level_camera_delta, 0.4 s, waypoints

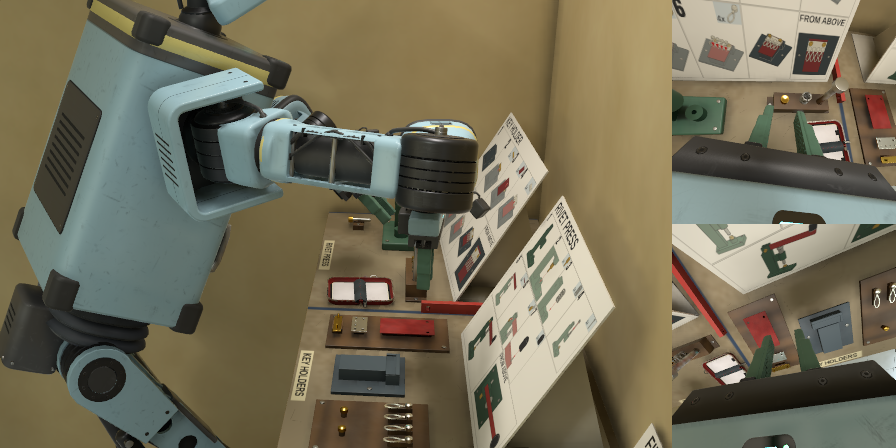R 152 640 1452, 0 100 0, -20 0 -98, 30. L 106 657 1796, 68 71 -19, -26 0 -96, 30. Base. Camera 781, 0 35 94, 100 -1 0

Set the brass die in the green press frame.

R500499500500500500500 L500501501500500500500 B528472573
